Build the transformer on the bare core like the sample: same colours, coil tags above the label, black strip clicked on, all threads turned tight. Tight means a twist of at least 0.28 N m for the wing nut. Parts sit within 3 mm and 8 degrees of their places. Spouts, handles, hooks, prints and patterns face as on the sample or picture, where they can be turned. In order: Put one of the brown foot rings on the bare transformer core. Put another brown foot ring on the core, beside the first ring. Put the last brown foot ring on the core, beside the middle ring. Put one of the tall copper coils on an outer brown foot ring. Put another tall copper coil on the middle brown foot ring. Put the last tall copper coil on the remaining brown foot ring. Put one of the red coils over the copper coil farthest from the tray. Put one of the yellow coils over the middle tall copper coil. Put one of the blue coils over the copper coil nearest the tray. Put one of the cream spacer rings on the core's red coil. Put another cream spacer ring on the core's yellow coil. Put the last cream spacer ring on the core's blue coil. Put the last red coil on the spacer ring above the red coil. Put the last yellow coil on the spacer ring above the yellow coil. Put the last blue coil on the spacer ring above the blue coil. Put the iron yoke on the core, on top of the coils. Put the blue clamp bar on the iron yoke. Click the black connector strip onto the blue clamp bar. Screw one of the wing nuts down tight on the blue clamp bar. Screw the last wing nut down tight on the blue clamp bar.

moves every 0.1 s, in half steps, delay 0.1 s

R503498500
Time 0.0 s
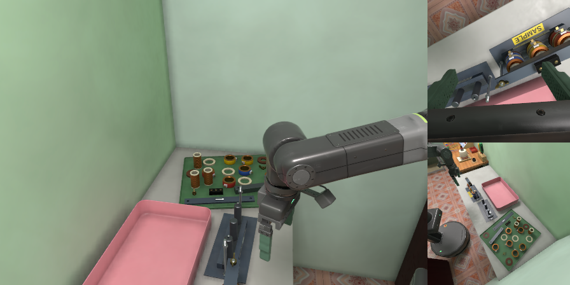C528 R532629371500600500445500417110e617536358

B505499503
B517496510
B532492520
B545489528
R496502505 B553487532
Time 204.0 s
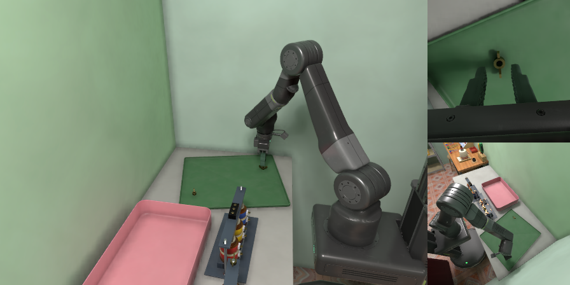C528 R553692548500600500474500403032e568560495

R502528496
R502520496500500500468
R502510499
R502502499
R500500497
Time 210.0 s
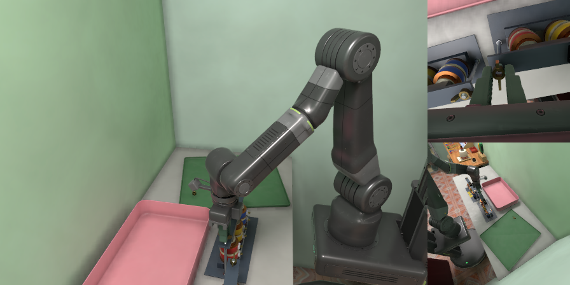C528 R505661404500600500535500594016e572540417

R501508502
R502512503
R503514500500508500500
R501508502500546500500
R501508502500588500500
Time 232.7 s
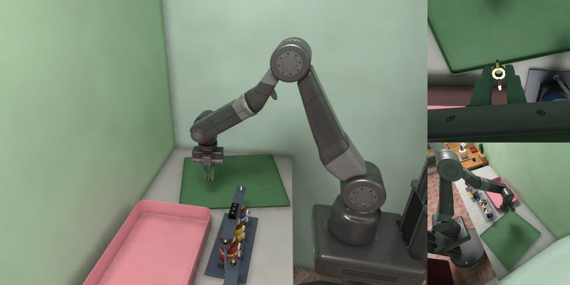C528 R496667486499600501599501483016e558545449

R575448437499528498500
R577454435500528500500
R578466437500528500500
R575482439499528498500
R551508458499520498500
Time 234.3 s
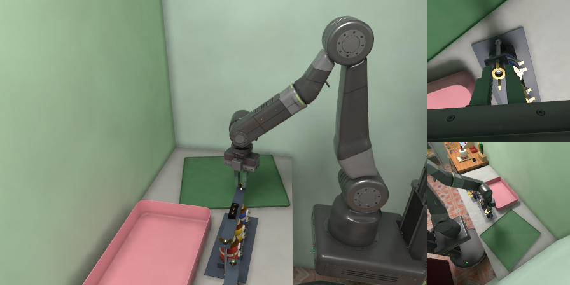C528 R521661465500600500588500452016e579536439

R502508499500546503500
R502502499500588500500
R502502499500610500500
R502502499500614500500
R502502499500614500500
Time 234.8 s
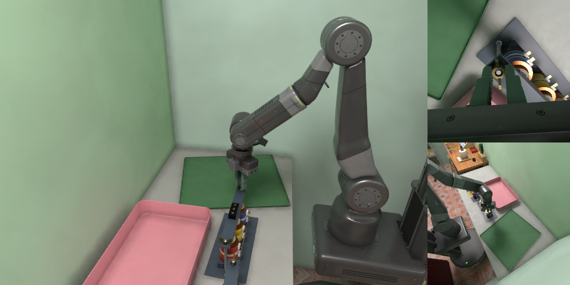C528 R521663465499600501542501409016e578536439

R502502499499614498500
R500502497498614501500
R502502496500608500500
R502502496500570500500
hold
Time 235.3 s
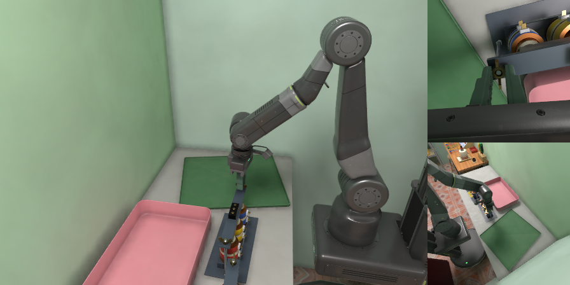C528 R521663466500600501448501415016e578536439

hold
hold
R502502496497500500516
hold
hold
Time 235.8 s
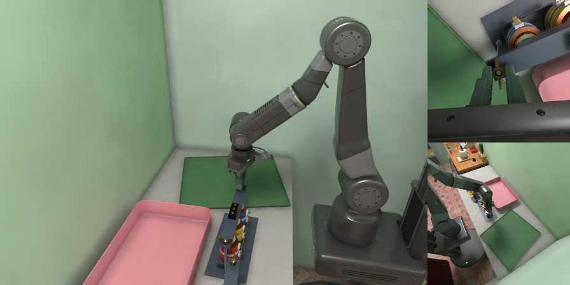C528 R521663466500600500444500417016e578536439

R502502496500500500500
hold
hold
R500494500
R500484500
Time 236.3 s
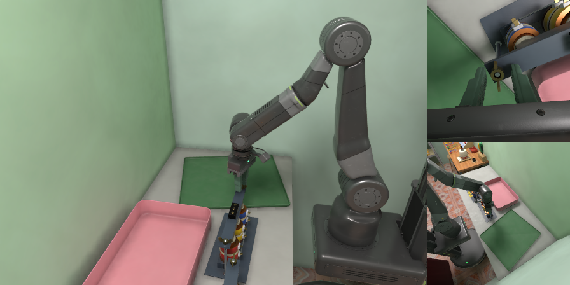C528 R521663465500600500444500417032e578536439

R497482507
R492490516
R487498524500498500500
R491500529
R499500530500498500500
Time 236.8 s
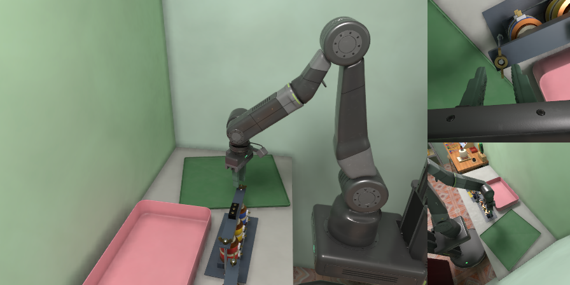C528 R519660470500600500444500417032e577537440

R510500527
R519498520
R528498515500498500500
R537498503
R544500486
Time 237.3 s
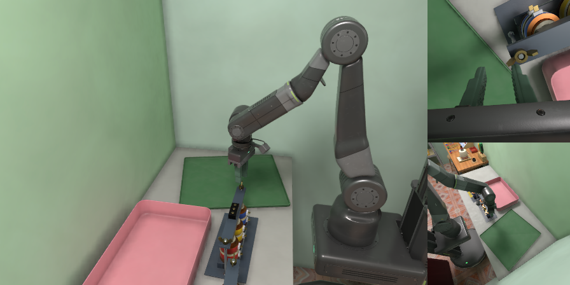C528 R523660474500600500445500416032e580536442

R539500472502498499500
R530500466
R511500467500496500500
R495500472
R484500477
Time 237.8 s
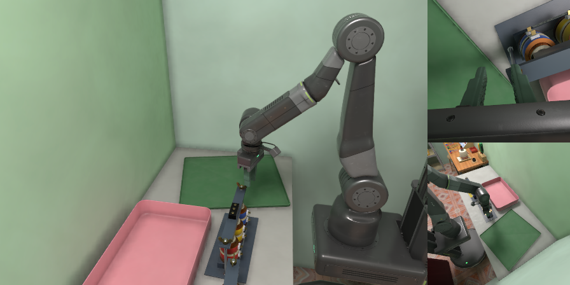C528 R528661467500600501447500415031e585534439

R473500483499498498500
R465500496
R458500513
R461500525500498503500
R473498531
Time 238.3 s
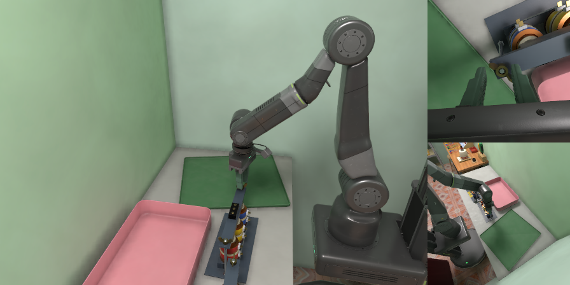C528 R521661467501600500448501415032e580536439

R493498532500498500500
R508500529
R519500523
R526500516501498502500
R535500504
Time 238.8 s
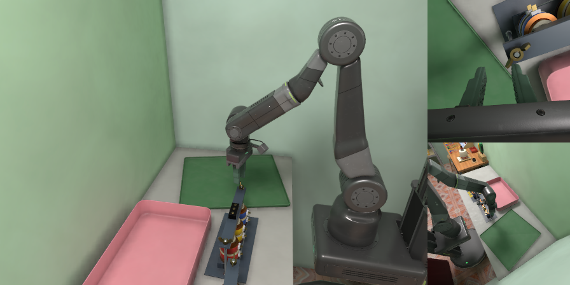C528 R521661474500600500449500414032e578536442

R545500488
R541498475502498499500
R531500468
R511500467499498498500
R496500471499498498500
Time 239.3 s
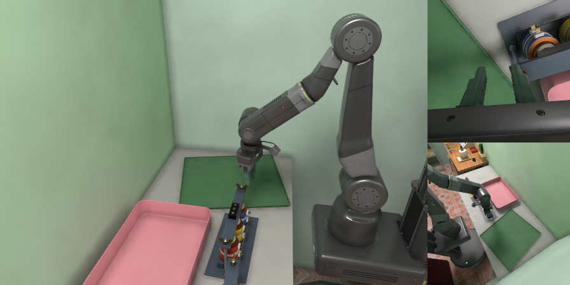C528 R529661469500600501450501413032e584535440

R484500474500498500500
R474498481
R465498496498498501500
R457500511
R460500523500498500500
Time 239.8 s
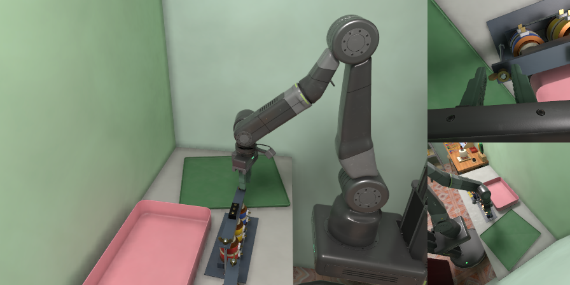C528 R522661466500600500452500412032e580536439

R473500531500498500500
R492500530
R505500528
R517498524501498502500
R526498519
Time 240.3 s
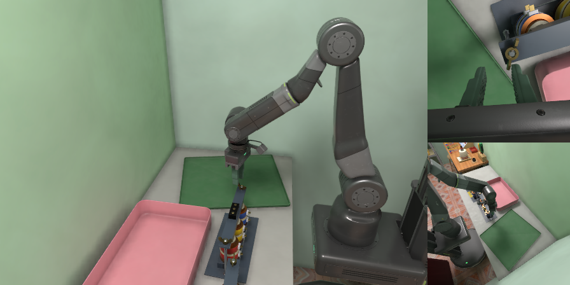C528 R519661473500600500453500412033e576537442

R536500506500498500500
R545500488
R541500475502498499500
R532500470
R520500476
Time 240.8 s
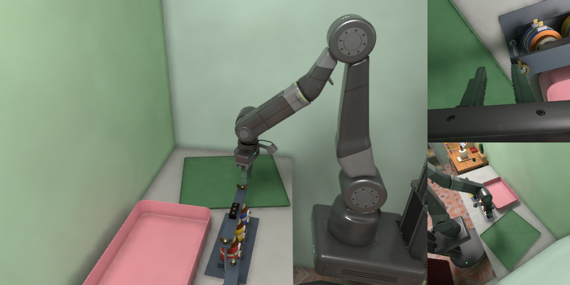C528 R528661471500600501454501411032e584535440

R505498487
hold
hold
hold
R495500486498498501500
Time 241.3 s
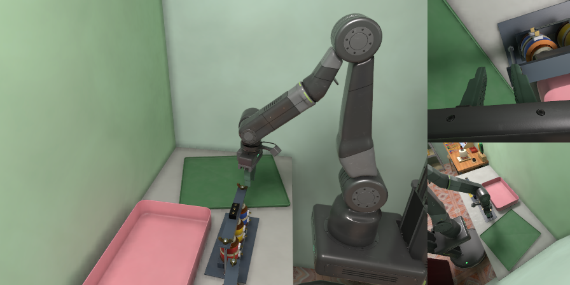C528 R529661469500600501454501411032e584535439

R488500477
R481500477
R473500483499498498500
R461500493497496500500
R453500509498496501500
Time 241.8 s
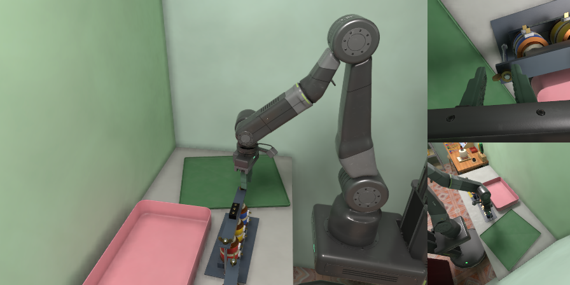C528 R524661466501600501456501410029e581536439

R456500521
R471504525500498503500
R492502530
R502502530
R513502525501500502500
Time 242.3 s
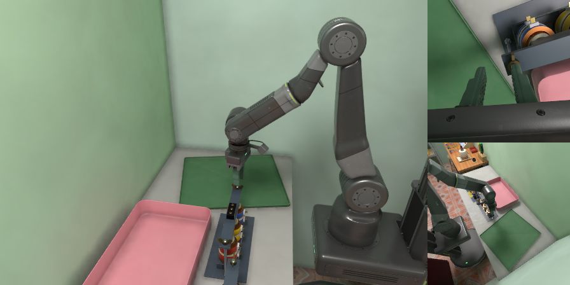C528 R520661472501600499458500409033e577537442

R521502519
R535502507503500500500
R542500487
R534500476501498502500
R519500472
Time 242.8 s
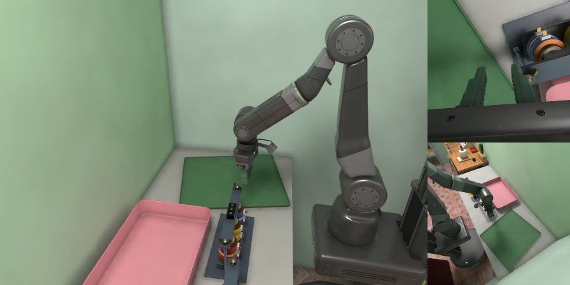C528 R527661472500600500459500409032e583535441

R504500470500498500500
R492498471
R481500480
R472500488500498500500
R462500502
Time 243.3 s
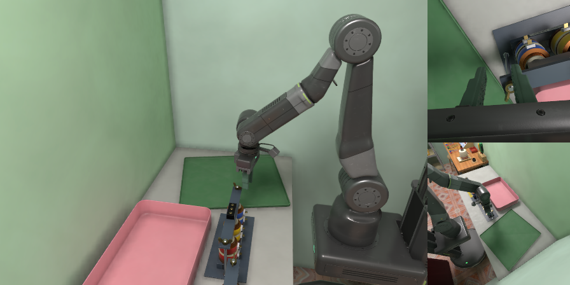C528 R525661466500600500460500409032e583535439

R456500514500498500500
R461500528
R477500533
R494498533501500502500
R502502530501498502500
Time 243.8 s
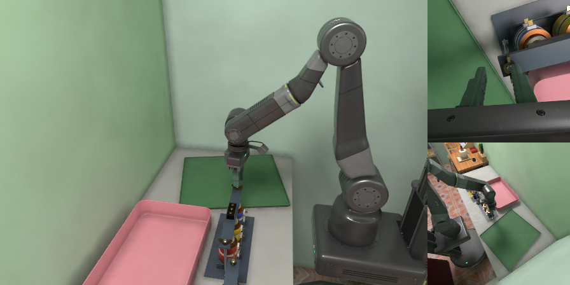C528 R519661471501600500462500408032e576537441

R511504526
R522504521
R536504509504500502500
R545502490
R535498477501498502500
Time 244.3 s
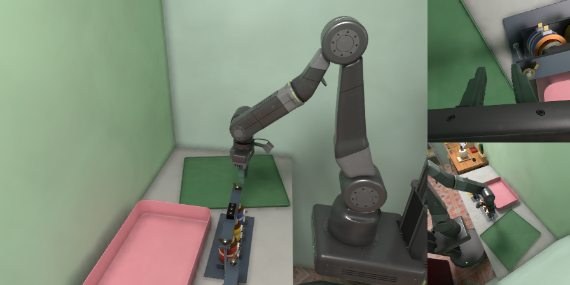C528 R526661473500600500463500407032e581536441

R521496475500498500500
R511488485
R501480494
R473484483
R448498466
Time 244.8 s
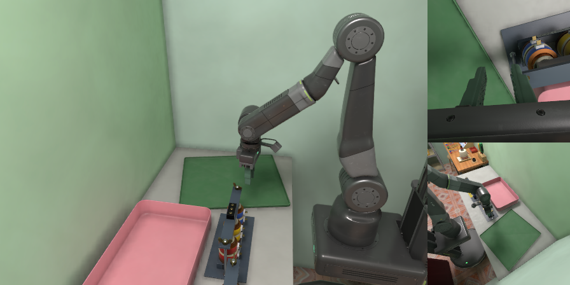C528 R526658469500600500463500407032e585535439

R457518471
R485530489
R502526499
R503512500
hold
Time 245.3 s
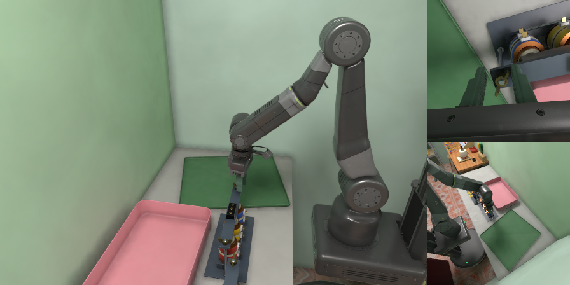C528 R521664465500600500463500407032e578536439

R500500500
R500500500500500500468
hold
hold
hold
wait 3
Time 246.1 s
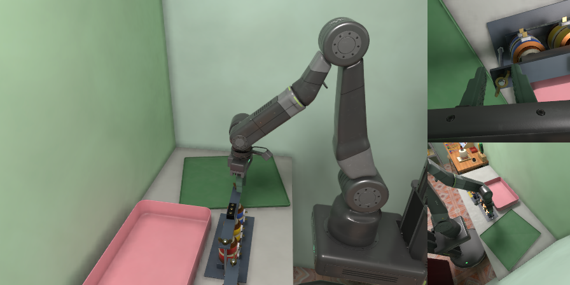C528 R521664465500600500464500407032e577537439

hold
hold
hold
hold
hold
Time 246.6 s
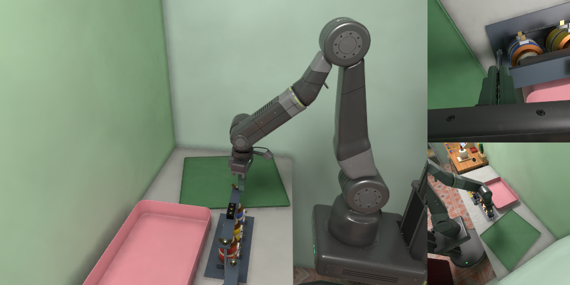C528 R521664464501600500464500407002e577536439

R496500505501500502540
R496500505501500502540
R496500505501500502540
R496500508501502502540
R500500503501502502532
hold
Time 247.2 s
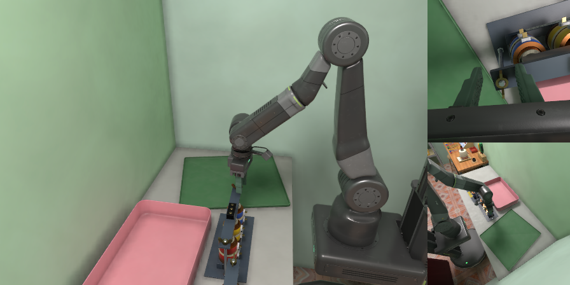C528 R521664465500600500463500407052e577537439

hold
hold
R497498500
R491496501
R487496502
R485498503
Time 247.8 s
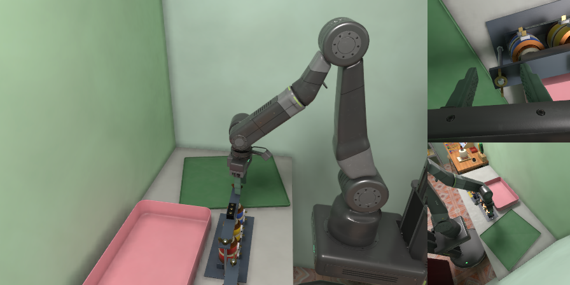C528 R519663465500600500463500407055e576537439

R488500501500476500500
R496500501500434500500
R500500500500404500500
R502498499500394500500
R502498499500394500500
